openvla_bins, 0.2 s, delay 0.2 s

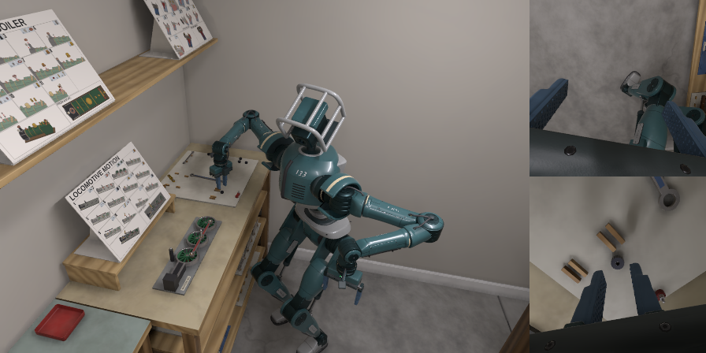R -215 42 1873, -2 84 54, 68 -38 63, 29. L 274 421 1350, -3 84 54, -85 -31 44, 110. Base. Camera 1107, 2 -84 -54

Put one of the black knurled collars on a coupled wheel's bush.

128 129 128 128 128 128 68 128 128 128 128 128 128 255 128 128 128
